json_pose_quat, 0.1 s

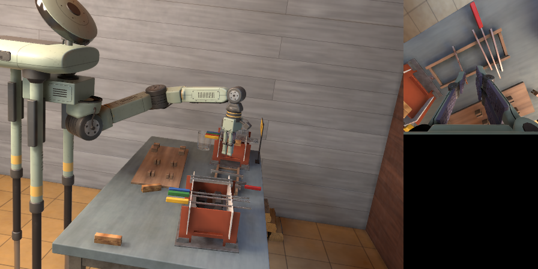R 806 195 148, 0 -1 -100, -45 -89 0, 22. Base. Camera 815 -1494 659, -8 96 -26, 99 11 11
{"arm": {"position": [0.806, 0.195, 0.148], "rotation": [0.002, 0.973, -0.232, 0.001], "gripper": 0.022}, "base": [0.000, 0.000, 0.000]}

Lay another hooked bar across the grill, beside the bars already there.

{"arm": {"position": [0.808, 0.228, 0.110], "rotation": [0.002, 0.993, -0.116, 0.002]}}
